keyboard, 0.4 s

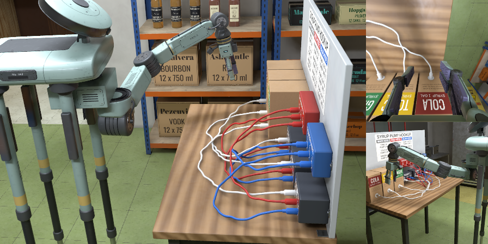R 183 702 1983, 21 98 -1, 13 -2 99, 60. Base. Camera 889, -2 42 91, 100 5 0

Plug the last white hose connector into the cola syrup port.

> a5 r4 k1
